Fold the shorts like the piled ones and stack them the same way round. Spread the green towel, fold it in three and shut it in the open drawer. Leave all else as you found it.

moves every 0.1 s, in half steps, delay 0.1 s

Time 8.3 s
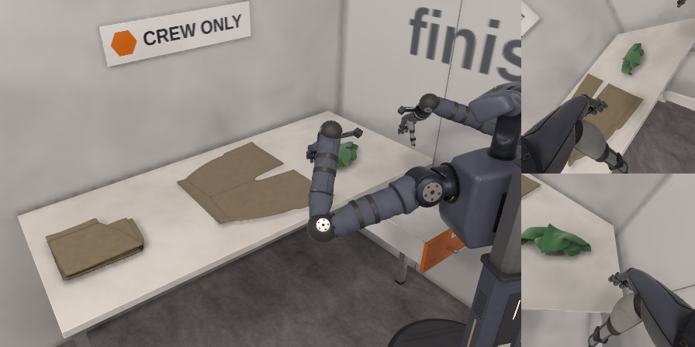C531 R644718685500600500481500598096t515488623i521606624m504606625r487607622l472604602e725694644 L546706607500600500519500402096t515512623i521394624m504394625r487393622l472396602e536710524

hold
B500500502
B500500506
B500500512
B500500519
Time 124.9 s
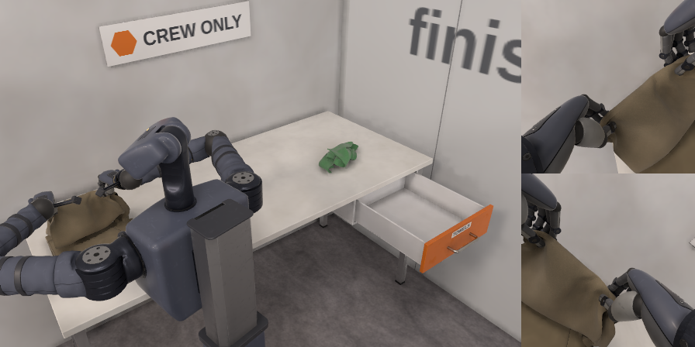C531 R349718595468590530435456562000t526550619i518565626m504557624r487554622l473555609e451676605 L311718568481590540540544419000t524450620i522435627m503445624r487447621l472446609e315678449

hold
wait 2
R495480507 L497478508
R490462515e498476498 L492460515
R488454520e500468498 L488454520
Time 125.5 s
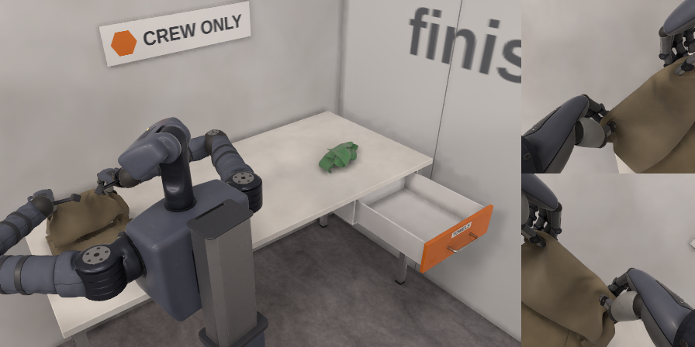C531 R348715596468590530435456562000t526550619i518565626m504557624r487554622l473555609e451676605 L310715569481590540540544419000t524450620i522435627m503445624r487447621l472446609e315677450

R488454520 L486456520
R486458520 L486456520e503474522
R485458522 L485456522e503472522
R485460524 L485460522e504474520
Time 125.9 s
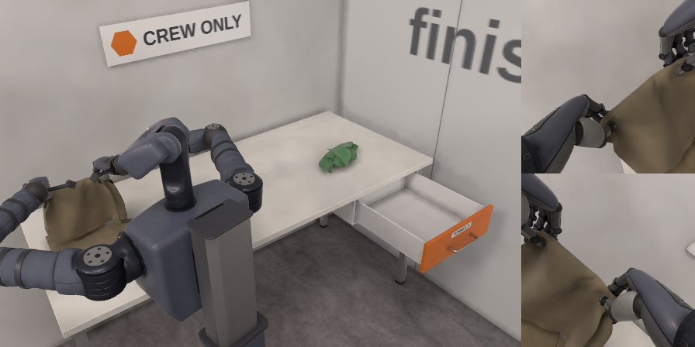C531 R345706600469590530435456562000t526550619i518565626m504557624r487554622l473555609e451670604 L307705574481590539540544419000t524450620i522435627m503445624r487447621l472446609e315672454

R485462524 L483462524
R483462526500500502500 L481460526
R481458528 L481458528
R481462528 L481460528502500502500
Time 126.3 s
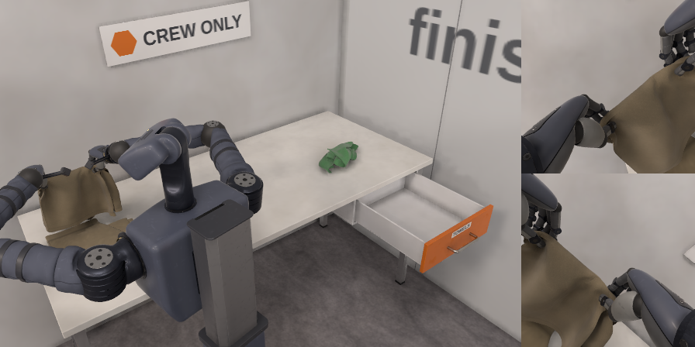C531 R341697606468590530435456562000t526550619i518565626m504557624r487554622l473555609e450667603 L303697579481590539540544419000t524450620i522435627m503445624r487447621l472446609e316667459

R480464531502500502500 L480464531
R478468533e487484494 L478470531
R476476533e489486493 L476476533502498502500
R476486535 L474486535
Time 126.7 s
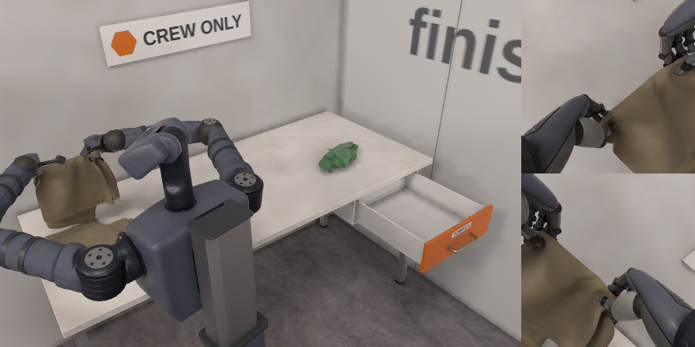C531 R337690613468589531435455562000t526550619i518565626m504557624r487554622l473555609e448664602 L298690586480590540540545420000t524450620i522435627m503445624r487447621l472446609e318664466

R476496537502500502500 L474496537
R473500542 L473500540502500500500
R471504544 L471502544
R471506542 L471506542502500502500
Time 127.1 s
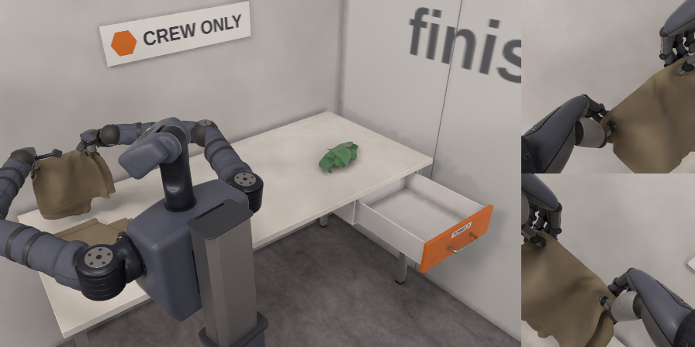C531 R331690622467589531435455561000t526550619i518565626m504557624r487554622l473555609e444664600 L292690595480589541540545420000t524450620i522435627m503445624r487447621l472446609e320664475

R473508540502500504500 L473506540
R478510533e479504491 L476510533
R483514526e483508492 L481516526504498502500
R488526520e487516495 L486528520
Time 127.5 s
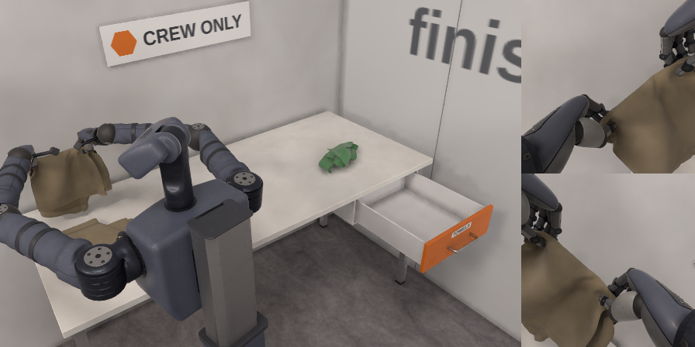C531 R325692630466588532436453561000t526550619i518565626m504557624r487554622l473555609e439666598 L286692604480589541539546420000t524450620i522434627m503445624r487447621l472446609e325667486

R490542513e492526497 L490542513
R497544504e496520500 L498544504500500500500
R507540491 L507540491
R519532474 L517528474e482500464
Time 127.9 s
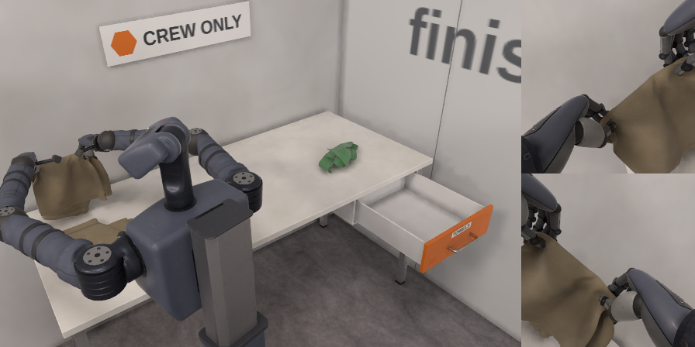C531 R323701633466588532436453561000t526550619i518565626m504557624r487554622l473555609e436670597 L285701606479589542539547421000t524450620i522434627m503445624r487447621l472446609e326671489

R528526462 L525524461
R529516458 L529516458
R527512460 L527514460
R528510462 L527508460
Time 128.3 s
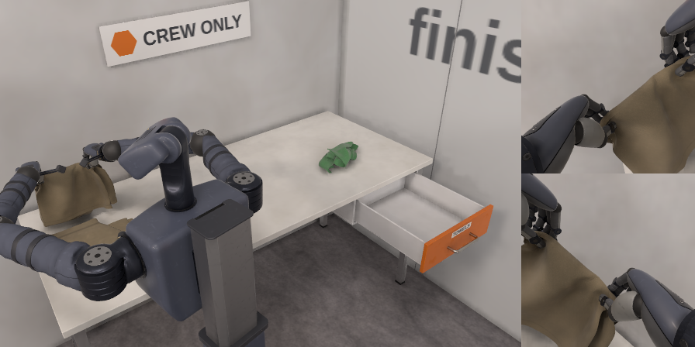C531 R329706625466588533436453561000t526550619i518565626m504557624r487554622l473555609e441673600 L290706598479588542539547421000t524450620i522434627m503445624r487447621l472446609e321672480

R527506460 L527506460
R529502458e517496508 L529504458
R529502456e515490506 L529504456
R529502458 L529502456
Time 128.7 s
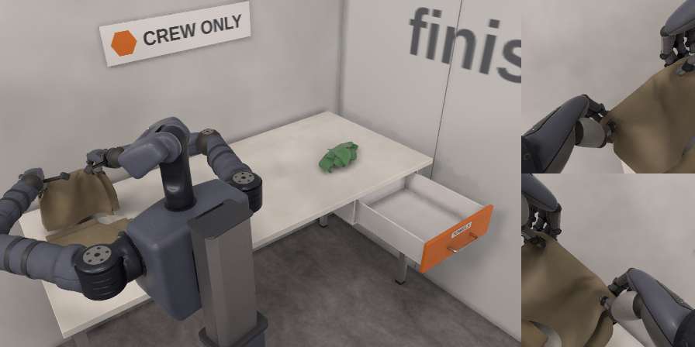C531 R335708616466588533436453561000t526550619i518565626m504557624r487554622l473555609e446674602 L296708589479588542539547421000t524450620i522434627m503445624r487447621l472446609e318674470

R529504458 L529502458
R529504460 L529504460e493500461
R527506460 L527506460e495500462
R526508463e508502503 L526508463e495502462
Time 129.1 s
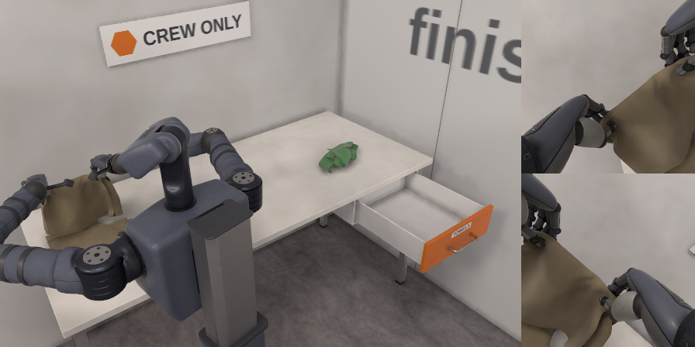C531 R341709607466588532436453561000t526550619i518565626m504557624r487554622l473555609e450674604 L302709580479588542539547421000t524450620i522434627m503445624r487447621l472446609e316675461

R526510465e504498502 L526510465
R524516467 L524516467
R522530467 L522528467
R520534469 L522532469
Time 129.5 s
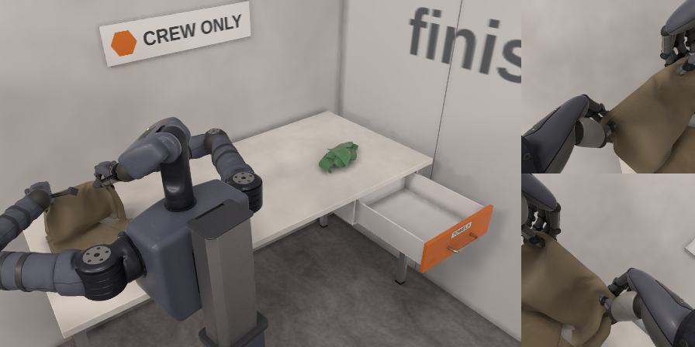C531 R346712599466588533436453561000t526550619i518565626m504557624r487554622l473555609e452675605 L308712572479588542539547421000t524450620i522434627m503445624r487447621l472446609e315676453

R519534472 L519534472
R512520482 L512522482
R505506493
hold
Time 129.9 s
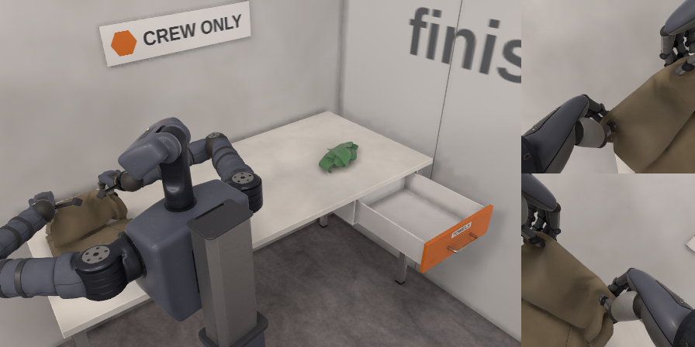C531 R349718595466588533436453561000t526550619i518565626m504557624r487554622l473555609e452678605 L311718568479588542539547421000t524450620i522434627m503445624r487447621l472446609e315680449

hold
hold
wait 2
R507510491 L507510491
R514522480 L514522482
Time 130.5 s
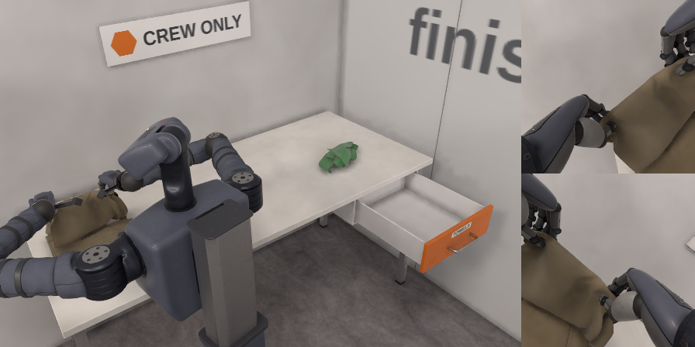C531 R349718595466588532436453561000t526550619i518565626m504557624r487554622l473555609e452679605 L311718568479588542539547421000t524450620i522434627m503445624r487447621l472446609e315680449

R515526476e500510500 L515526476
R515524476e494508497 L513524476
R515526478 L515526476
R515526478 L515526478
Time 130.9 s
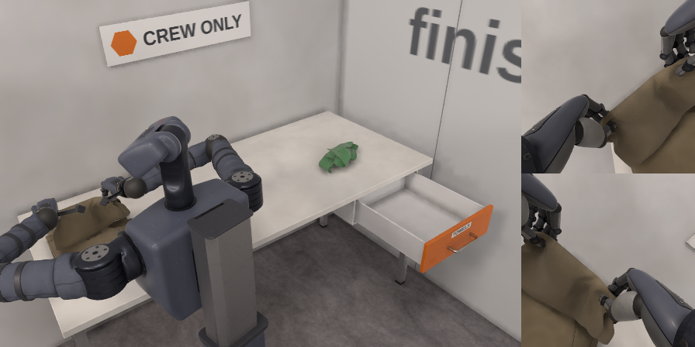C531 R352723590466588532436453561000t526550619i518565626m504557624r487554622l473555609e452681605 L314723563479588542539547421000t524450620i522434627m503445624r487447621l472446609e315684445

R516526480 L516524480
R515526478 L515526478e502506482
R515526478 L515526478
R515526478 L515526478
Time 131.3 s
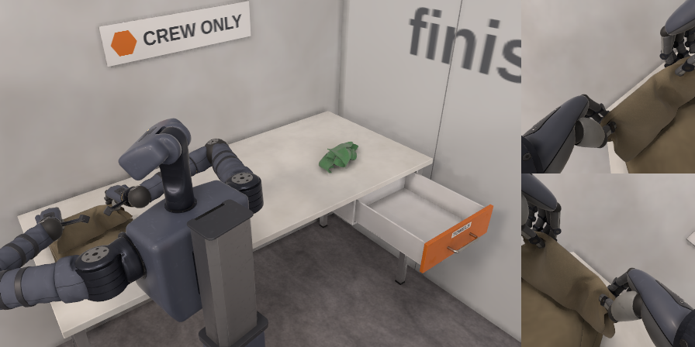C531 R356729585466588532436453561000t526550619i518565626m504557624r487554622l473555609e451685604 L317729559479588542539547421000t524450620i522434627m503445624r487447621l472446609e316687441

R515528478 L515528478
R514526480 L513526478
R514526480e493512495 L515526478
R515528478 L516526480
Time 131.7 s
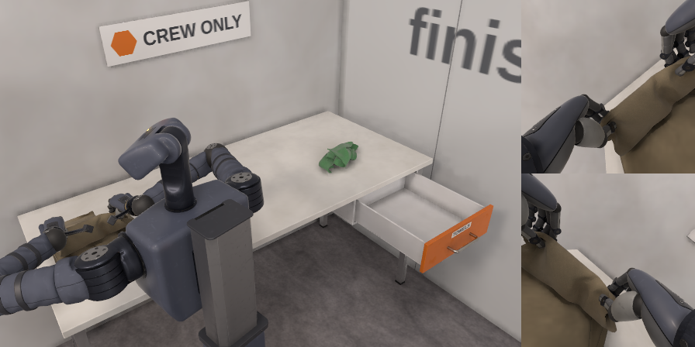C531 R359735581466588532436453561000t526550619i518565626m504557624r487554622l473555609e451689604 L320735554479588542539547421000t524450620i522434627m503445624r487447621l472446609e316690438

R515528478 L514528480
R513528478 L513528478
R514526480 L513526478
R516528480 L516526480
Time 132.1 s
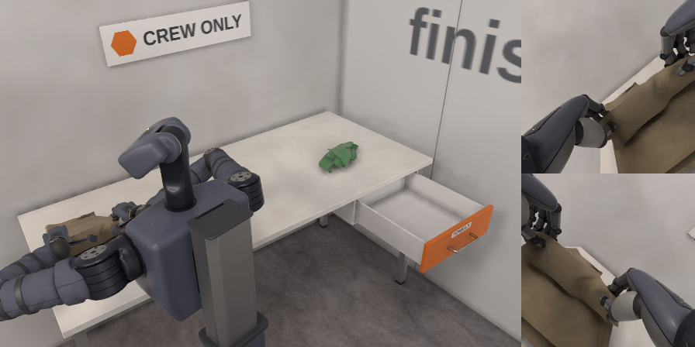C531 R362741576466588532436453561000t526550619i518565626m504557624r487554622l473555609e449693602 L323741549479588542539547421000t524450620i522434627m503445624r487447621l472446609e318693434

R516528480 L516528480
R514528480e491514493 L514528480
R513528478 L513528478
R512524480 L514526480m501509495
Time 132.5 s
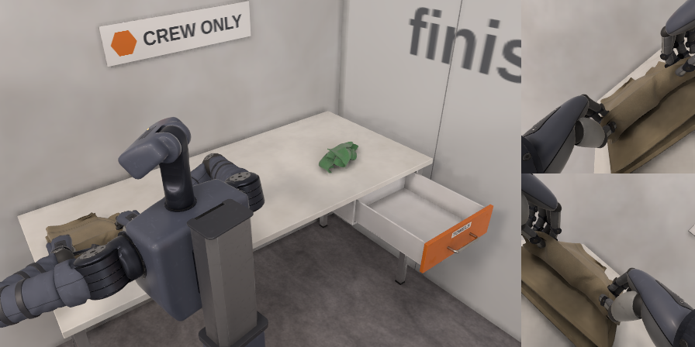C531 R365748572466588532436453561000t526550619i518565626m504557624r487554622l473555609e448697601 L326747545479588542539547421000t524450620i522434627m503445624r487447621l472446609e319697431

R508516487 L508516487
L503504496
hold
R502500500
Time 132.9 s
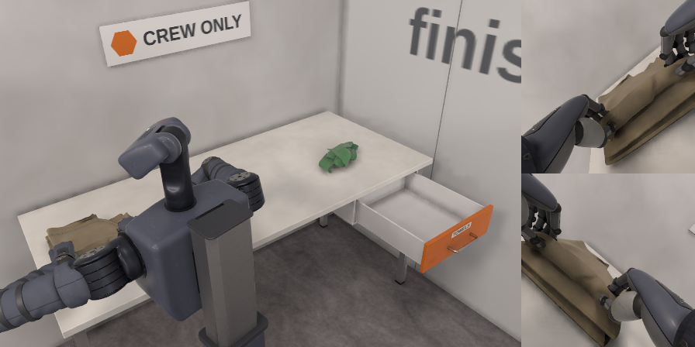C531 R366751569466588533436453561000t526550619i518565626m504558624r487554622l473555609e448700600 L328751542479588542539547421000t524450620i522434627m503445624r487447621l472446609e320698429

hold
Rt495524485i501471488m500491496 Lt498472482i498532487m501508496
R502500498498502498500t494517491i502475491m500493497 L504500498498500500500t496481490i498526490m501506497r500499501l500498500
R503500496t493514493i500477492m500494498 L503500496498500498500t493502501i499514496m501499500r500495501l500494500
R503500494498500498500t490507497i498482494m500496499r500502500l500502500 L503500494498500498500t492515504i501507498m501496501r500493500l500494500
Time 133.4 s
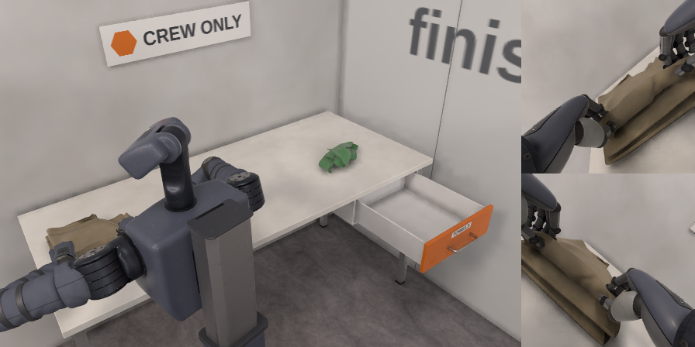C531 R367751569466589532436454562000t528549619i523565627m504558624r487554622l473555609e448700600 L328751542479589542539546421000t523450620i521434627m503445624r487447622l472445609e320698429

R505500491t488493502i499491497m500501500r500506500l500507500 L503500494498500498500t491518504i500505498m501494501r500493500l500493500
R505500493498500496500t488484504i501497498m500504500r500508500l500507500 L505500493496500498500t492517502m500494500r500494500l500494500
R503500494t489484504i500498499m501505500r500507500l500507500 L505498493t495513501i500500499m500494500r500496500l500495500
R503498496498500498500t492485502i500502499m501506500r500506500l500506500 L503498494498500498500t497511500i500498499r500496500l500496500
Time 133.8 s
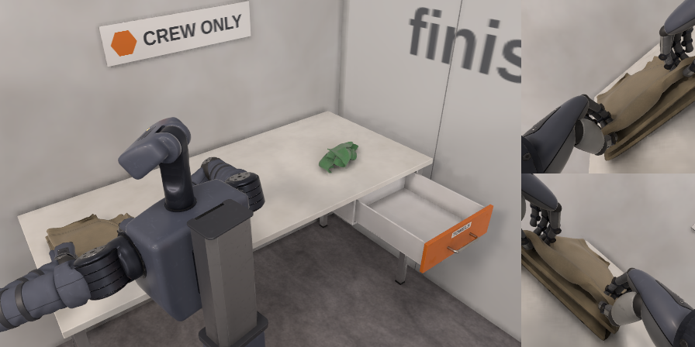C531 R368751568468590531435456562010t518536623i521562625m504561625r487560622l473562609e448700600 L329751541480590539540544420017t514470624i521438625m504438625r487438622l472436609e320698429

R503498496498500498500t495488501i500504500r500505500l500506500 L503498496498500498500t500504500i500495499m500496500r500495500l500495500
R503500496498500498500t499493500i500505500m500504500r500505500l500505500 L503500496498500498500t502499500i500494500
R503500494498500498500t502498499i500505500m500503500r500505500l500504500 L503500496498500498500t502500500i500494501m500496500r500495500l500495500
R503500494498500496500i500504500m500504500r500504500l500504500 L503498496496500498500t502500500l500496500
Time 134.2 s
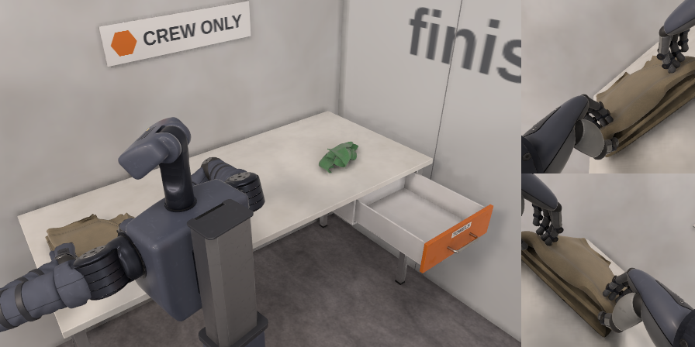C531 R369751566469591529435458563028t513523625i521567625m504567625r487567622l473569609e448700600 L330751539482591538540542419028t514475625i521433625m504433625r487433622l472431609e320697428

R503498496t502498500i500504500m500504500r500504500l500505500 L505498495t501504500i500496500m500495500r500495500l500495500
R503498496498500498500i500504500m500504500r500504500l500504500 L505500493498500498500i500497500m500497500
R505500495498500498500t500495500i500505500m500505500r500505500l500505500 L503500494498500498500t500504500i500496500m500496500r500496500l500496500
R505500493498500498500t500496500r500504500l500504500 L503500496t500503500i500497500m500497500r500496500l500496500
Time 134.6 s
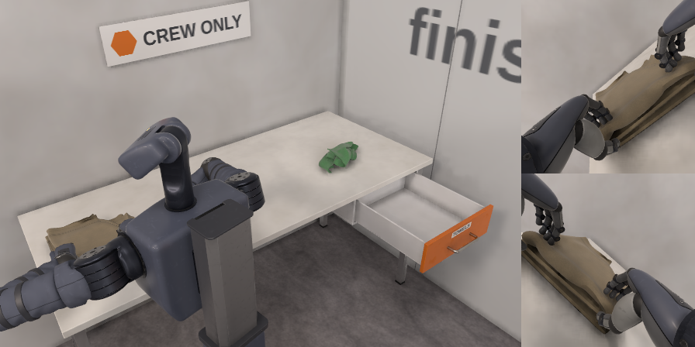C531 R369751565471592528434460563035t515522624i521572625m504572625r487572622l473574609e447700600 L331751538483592536541540418036t515479625i521428625m504428625r487427622l472426609e320696428

R503500494498500498500t500496500i500504500m500504500r500504500l500504500 L503500496496500498500t500504500i500496500m500496500r500496500l500496500
R503500496498500498500t500496500i500503500m500504500r500504500l500504500 L503500494t500504500i500496500m500496500r500496500l500496500
R503500496498500498500 L503500496
L504500498498500500500m500499500e496490502
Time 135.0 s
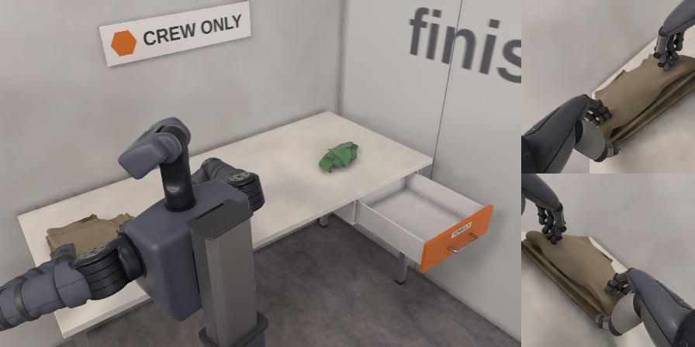C531 R370751564472592526433462564045t515517624i521577625m504577625r487578622l472580609e447701599 L332751537483593534541538417045t515483624i521423625m504423625r487423622l472420609e320696427

Ri500501500 Le497492504
Re496492500
L500500500
hold
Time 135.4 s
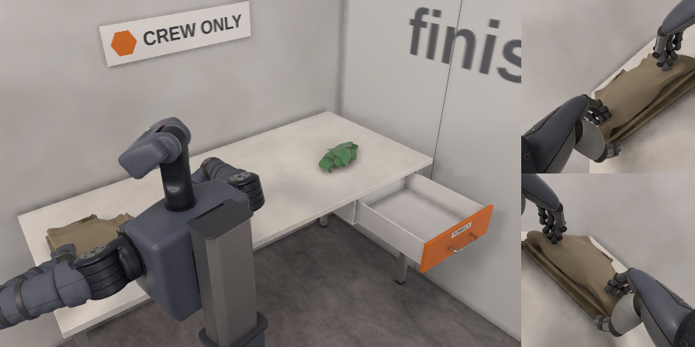C531 R370751564472593526433462564047t515516624i521578625m504578625r487578622l472580609e447700600 L332751537483593533541537417047t515484624i521422625m504422625r487422622l472420609e319695428

hold
R498478502495500493500t500497500i500504500m500503500r500503500l500503500 L498478502494500497500t500504500i500496500m500497500r500496500l500496500
R497456504488500487500t500496500m500504500r500504500l500504500 L497456504487500492500
R499448506488500487500t500495500i500505500m500505500r500505500l500504500 L497448504485500492500t500506500i500495500m500495500r500495500l501496500
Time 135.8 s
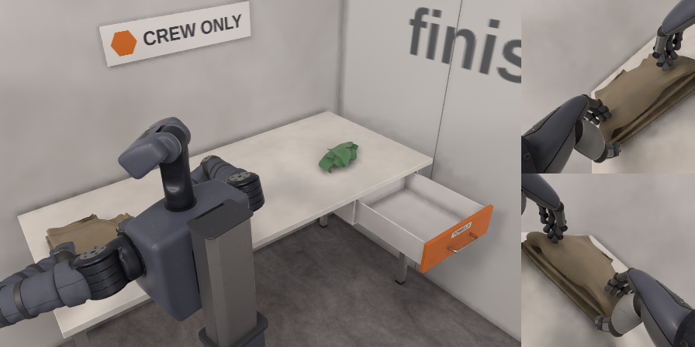C531 R370748564476594523432466565050t515514624i521580625m504580625r487580622l472582609e447699600 L331748537485594530542534416050t515486625i521420625m504420625r487420622l472417609e319693428

R501452506489498489500l500503500 L498450504485500494500t500503500l500498500
R503452506491498489500t500496500i500503500m500503500r500503500l500503500e507462511 L497452506485502494500t500504500i500497500m500496500r500497500l500497500
R505452507491498489500t500497500i500503500m500503500r500503500l500503500e507460509 L493454507487502494500t500503500i500497500m500497500r500497500l500497500
R509454509491498491500t500497500i500503500m500503500r500503500l501501500e515466510 L491454505487502494500t500503500i500497500m500497500r500497500l501498500
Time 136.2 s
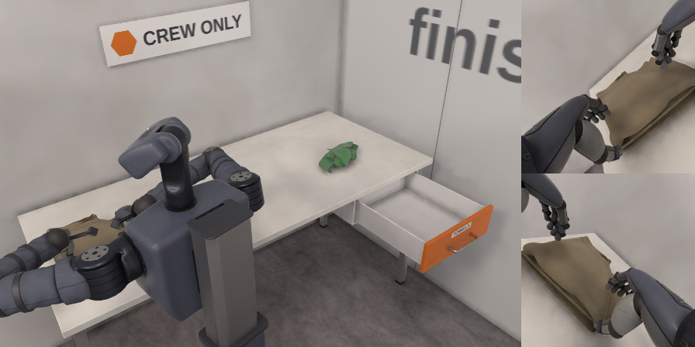C531 R371737565484598515429478567059t515510624i521584625m504584625r487584622l472587609e448691602 L331737538490598520543522412060t515490625i521416625m504416625r487415622l472413609e317685431

R514454512491498491500t500497500i500503500m500503500r500503500l500503500e522468511 L488454503487502495500t500503500i500497500m500497500r500497500l500497499
R518454516491498489500 L487454506489502495500
R520456518491498489500t500497500i500503500m500503500r500503500l500501500 L485456506489502493500t500503500i500497500m500497500r500497500
R523458519491498491500l500501500 L484458504487502494500l500498500
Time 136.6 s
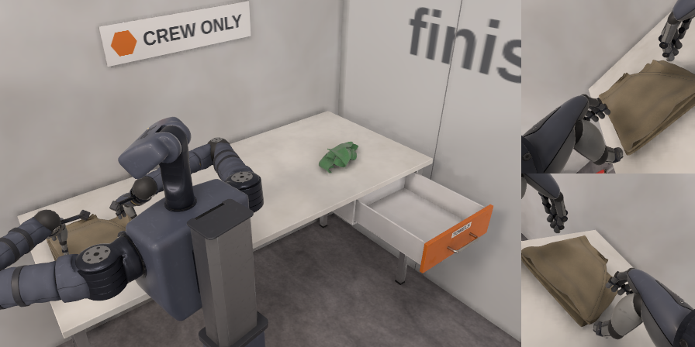C531 R374727567491599508427488567066t515506624i521587625m504587625r487588622l472590609e453684605 L328727539495599511542512410066t515494625i521413625m504412625r487412622l472410609e316679433

R527460521493498491500t500497500i500503500m500503500r500503500l500502499 L482458504487500495500t500503500i500497500m500497500r500497500l500498500
R529460523493498489500 L481458506489500495500e500468516
R529462523491500491500l500502499e535474508 L480462504489502495500e500472514
R518476514493500495500 L488476501494502497500l500499500
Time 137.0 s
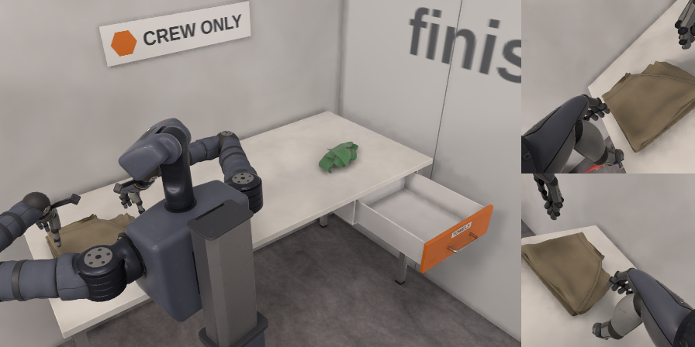C531 R380719572498600502425498566072t515504624i521590625m504590625r487591622l473589609e460679607 L324718539499600502542502409072t515496625i521410625m504409625r487409622l472408608e316672437

L496492500
hold
hold
hold
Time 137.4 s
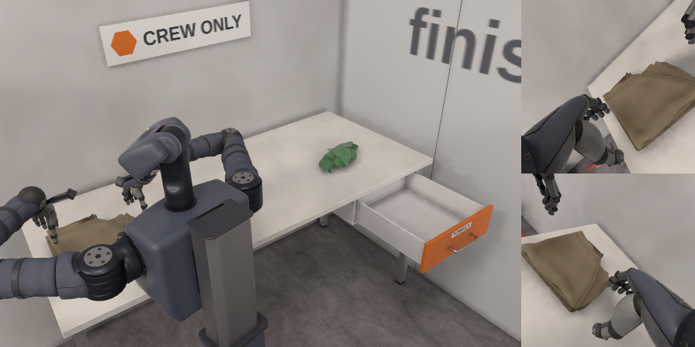C531 R382717573500600499425500566072t515503624i521590625m504591625r487591622l473589609e464676608 L323716539500600500541500409073t514497625i521409625m504409625r487409622l472407608e316671438

hold
R502500502
hold
hold
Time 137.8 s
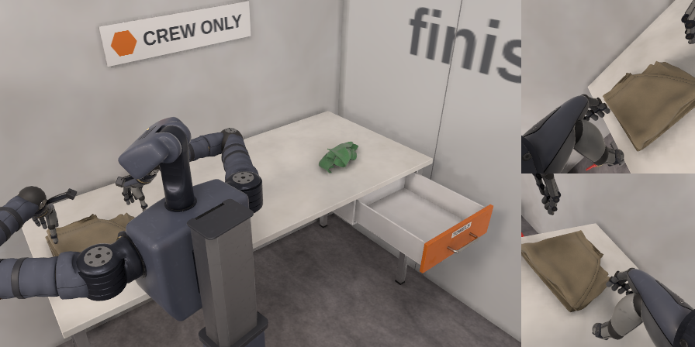C531 R382717573500600500425500567072t515503624i521590625m504591625r487591622l473589609e464676608 L323716539500600500541500409073t514497625i521409625m504409625r487409622l472407608e316671438

hold
B500500499
B500500494
B500500488
B500500481
B500500475
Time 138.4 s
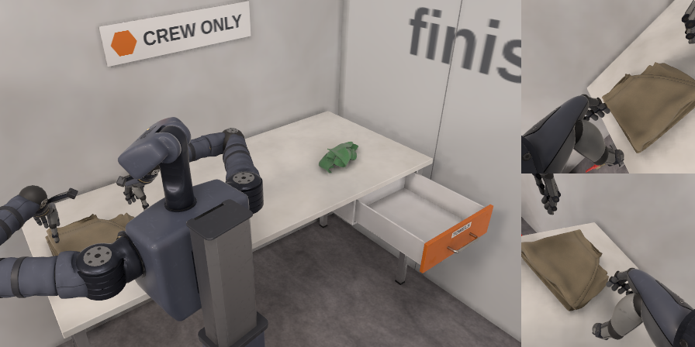C531 R384717574500600500426500568072t515503624i521590625m504591625r487591622l473589609e466676608 L324716541500600501540500408073t514497625i521409625m504409625r487409622l472407608e315671440

R502500502 L502500502 B500500469
L502500502 B500500463
B500500458
B500500453
